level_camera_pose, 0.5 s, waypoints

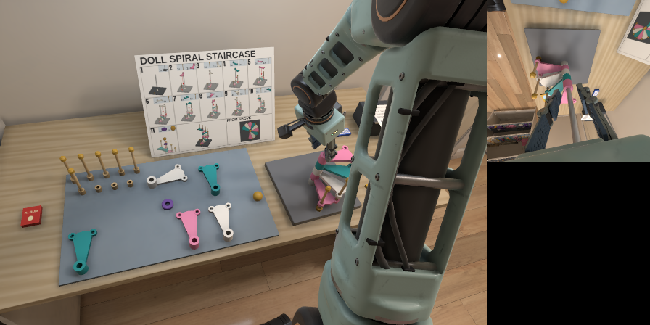R 268 584 543, 37 89 26, -57 0 82, 40. Base. Camera 770, 8 77 63, 99 -10 0
R567646386537589526443500582040 B500500500

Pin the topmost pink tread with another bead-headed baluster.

R539638381521597515443500582030
